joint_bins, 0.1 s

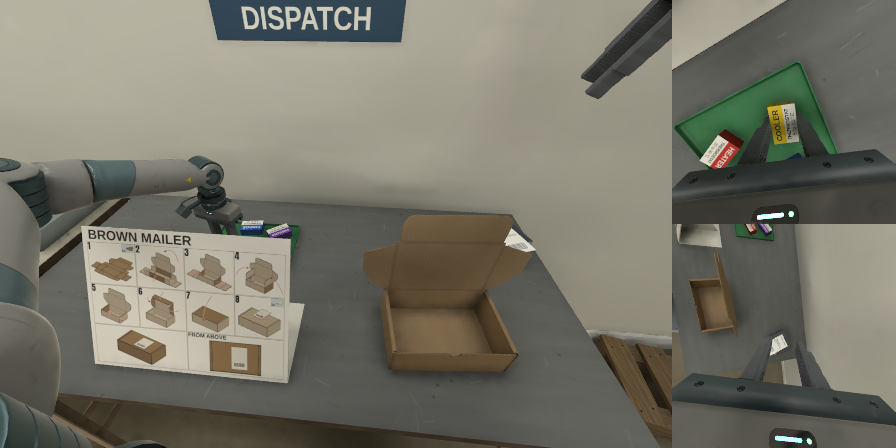R joints 111 22 -69 44 -85 103 -63, 783 -199 505, 24 31 -92, 97 0 25, 44. L joints 91 65 -110 83 -87 70 -165, 602 549 21, 1 0 -100, 4 100 0, 44. Torso joints 685. Base. Head 20 39. Camera 136 31 621, 73 27 -63, 35 -94 0

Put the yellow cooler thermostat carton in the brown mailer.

128 128 128 128 128 128 128 87 131 129 129 130 128 131 129 78 128 128 128 128 128 128
